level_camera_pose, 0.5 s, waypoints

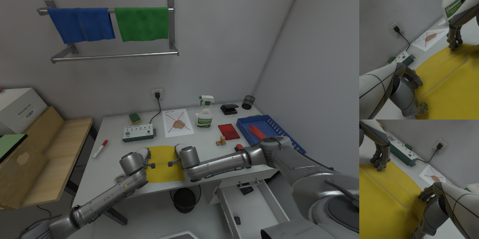R -1 710 415, -1 100 2, -24 -2 97, 98, tips 9 -7 134, 25 106 135, 6 107 135, -11 103 132. L -189 708 391, 0 100 3, 3 3 -100, 44, tips 14 -21 134, 25 -81 135, 7 -81 135, -11 -81 131. Base. Head -11 43. Camera 1455, 0 68 73, 100 0 0
R500677354499600502476498597098t500500500i500500500m500500500r500500500 L453677348500600503503503400044t500500500i500500500m500500500r500500500 B500500500 E500500

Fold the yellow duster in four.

R500678354499600503476497597102t500499499i500503500m500504500r500509500 L453677348500600503503503400042t501499500i500499500m500499500r500500499
